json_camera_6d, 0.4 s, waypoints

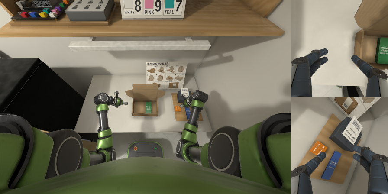R 357 41 871, 22 -3 98, 70 -70 -18, 68, tips 0 -44 145, 12 42 147, -12 41 147. L -214 62 845, 0 21 98, 100 2 -1, 59, tips 0 39 145, 12 -37 146, -12 -37 146. Base. Head 0 60. Camera 924, 0 -50 -87
{"right": {"position": [0.357, 0.041, 0.871], "rotation": [-0.684, -0.717, 0.134, 0.696, -0.696, -0.176], "gripper": 0.068, "thumb": [0.000, -0.044, 0.145], "index": [0.012, 0.042, 0.147], "middle": [-0.012, 0.041, 0.147]}, "left": {"position": [-0.214, 0.062, 0.845], "rotation": [0.019, -0.978, 0.210, 1.000, 0.018, -0.007], "gripper": 0.059, "thumb": [0.000, 0.039, 0.145], "index": [0.012, -0.037, 0.146], "middle": [-0.012, -0.037, 0.146]}, "base": [0.000, 0.000, 0.000], "head": [-0.002, 1.046]}

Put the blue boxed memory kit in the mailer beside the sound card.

{"right": {"position": [0.413, 0.104, 0.882], "rotation": [-0.092, -0.948, 0.306, 0.982, -0.137, -0.128], "gripper": 0.069, "thumb": [0.000, -0.044, 0.145], "index": [0.012, 0.042, 0.147], "middle": [-0.012, 0.042, 0.147]}, "left": {"position": [-0.214, 0.062, 0.845], "rotation": [0.019, -0.978, 0.210, 1.000, 0.018, -0.007], "gripper": 0.059, "thumb": [0.000, 0.039, 0.145], "index": [0.012, -0.037, 0.146], "middle": [-0.012, -0.038, 0.146]}, "base": [0.000, 0.000, 0.000], "head": [-0.002, 1.046]}
